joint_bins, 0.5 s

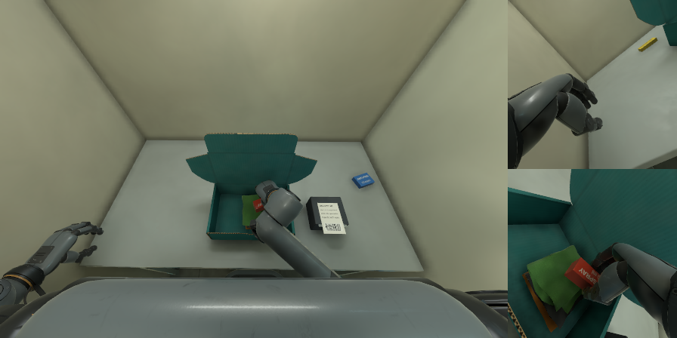R joints -9 19 -50 127 -19 -78 23, 390 -46 99, 6 -16 -99, 91 41 0, 28, tips 16 24 123, 25 69 125, 6 68 125, -13 42 57. L joints -66 28 34 131 92 -30 -46, 248 498 121, 35 0 -94, -94 0 -35, 29, tips 17 -24 123, 26 -70 124, 6 -70 124, -15 -70 121. Torso joints 753. Base. Head 0 54. Camera 123 0 678, 58 0 -81, 0 -100 0

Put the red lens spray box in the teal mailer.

133 108 118 98 89 105 190 35 128 128 128 128 128 128 128 128 128 128 128 128 128 128 128 128 128 128 128 79 128 128 128 128 128 128 128 128 128 128 128 128 128 128 128 128 128 128
